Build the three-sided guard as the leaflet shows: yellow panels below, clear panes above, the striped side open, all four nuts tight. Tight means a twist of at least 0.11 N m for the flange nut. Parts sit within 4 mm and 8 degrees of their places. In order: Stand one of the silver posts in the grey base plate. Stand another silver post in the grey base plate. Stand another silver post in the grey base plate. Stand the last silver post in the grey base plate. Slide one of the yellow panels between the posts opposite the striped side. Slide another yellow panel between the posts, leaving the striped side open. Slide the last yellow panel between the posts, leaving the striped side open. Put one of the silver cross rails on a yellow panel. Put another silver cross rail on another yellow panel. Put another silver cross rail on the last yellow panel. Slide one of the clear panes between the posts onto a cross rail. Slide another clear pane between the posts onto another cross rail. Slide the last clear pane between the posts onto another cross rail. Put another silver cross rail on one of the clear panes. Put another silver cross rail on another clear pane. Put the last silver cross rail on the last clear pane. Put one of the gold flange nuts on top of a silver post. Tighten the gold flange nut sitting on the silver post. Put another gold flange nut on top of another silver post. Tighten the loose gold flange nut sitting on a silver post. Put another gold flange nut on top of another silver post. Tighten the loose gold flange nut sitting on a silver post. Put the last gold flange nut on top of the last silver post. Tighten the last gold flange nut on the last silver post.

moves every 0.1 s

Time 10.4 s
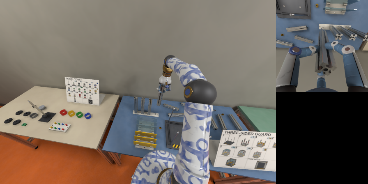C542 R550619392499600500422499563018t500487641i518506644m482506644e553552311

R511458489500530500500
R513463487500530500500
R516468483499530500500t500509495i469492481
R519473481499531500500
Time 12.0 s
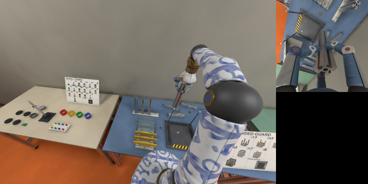C542 R574600368500600501515499599018t500487641i518506644m482506644e553538288

R500500500
R500500500
hold
Ri468493480
Rm531493481
Rt500507496
hold
R501501500
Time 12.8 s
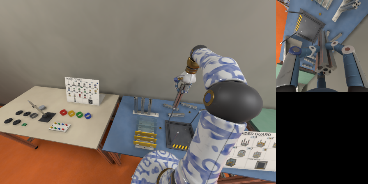C542 R574601368500600501515499599018t500487641i518506644m482506644e553538288

R502502500
R502503500
R501504499
R500504500t500507497
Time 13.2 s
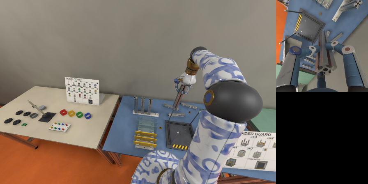C542 R574603368500600501515499599018t500487641i518506644m482506644e553538288

R500503500
R500503500
R500502500
hold
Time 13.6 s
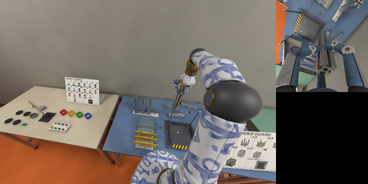C542 R574604368500600501515499599018t500487641i518506644m482506644e553538289

hold
R500499500t500506497
Ri468494480
R500500500
R499510499501501499500
R499521499
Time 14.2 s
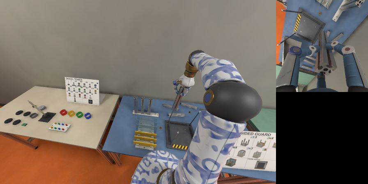C542 R574608368501600502516498599018t500487641i518506644m482506644e553538288

R499530499
R499536499
R499538500
R500538500m532494480
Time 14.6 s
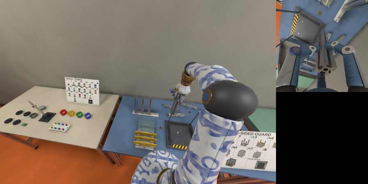C542 R574624368501600502516498599018t500487641i518506644m482506644e553539290

R500537500
R500537499t500505497
R500538500i467494479
R500538500
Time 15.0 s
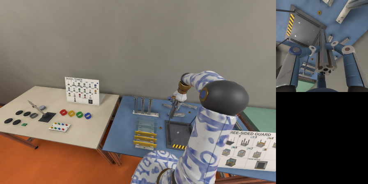C542 R574641368501600501516498599018t500487641i518506644m482506644e555542295

R500538500
R500537500
R500533500
R500529500
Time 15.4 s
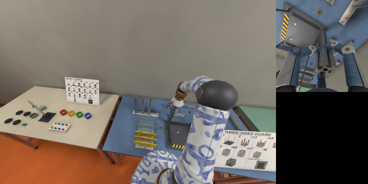C542 R574656368501600502515498599018t500487641i518506644m482506644e557546301

R500521500t500505498
R500514500
R500510500
R500508500
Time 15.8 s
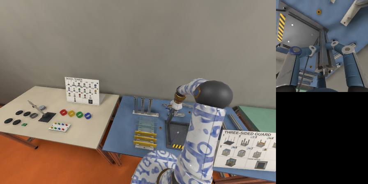C542 R574663368501600502515498599018t500487642i518506644m482506644e558549305

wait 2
Rt500504498
hold
R500501501t500503499i474492485m525492486
Rt500501499i490498496m509498496
R500500500t500499500i500501500m500501500
Ri501501500m499501500
Rt500499500i501502500m499502500
Rt500498500i501502500m499502500
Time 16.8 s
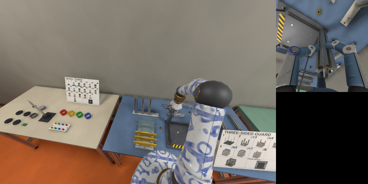C542 R574663368501600502515498599023t500485642i521507644m479507644e558549305

Rt500492501i504504500m496504500
Rt500485503i509509501m491509501
R500498500t500486504i510511502m490511502
R500489500t500490503i506507502m494507502
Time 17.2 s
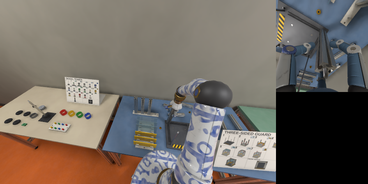C542 R574663368501600502515498599047t500470645i529516646m471516646e558549305

R500476500i501502501m499502501
R500460501500497500500t500498501
R497450502499491500500
R487451508499480500500i499500500
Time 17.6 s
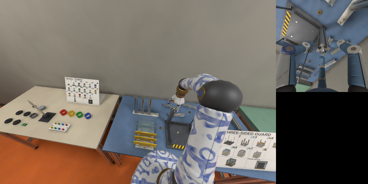C542 R573645369501600502506498600050t500467646i529516646m471517646e556544299

R476459515499468500500
R466474522499462500500
R461489526499460500500
R459500527499460500500
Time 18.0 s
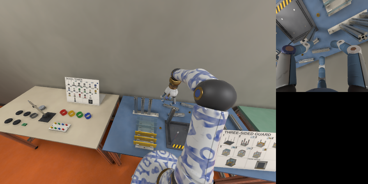C542 R559636378500600501453499588049t500467647i529517646m471516646e554544300

R460506526500460500500
R461509525500460501500
R461511525500461501500
R461513526501463500500
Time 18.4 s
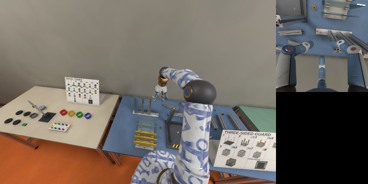C542 R542640389499600499412500548049t500467647i529516646m471516646e552552310

R462513524501466500500
R471514518501475500500
R482514512501484500500
R491509506501491500500
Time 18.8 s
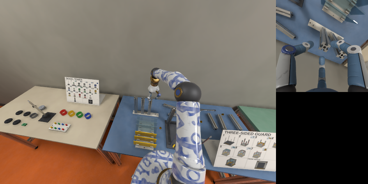C542 R531646396500600500401500516049t500467647i529516646m471516646e548561319

R497503502
hold
hold
R500508500
R500516500e505506504
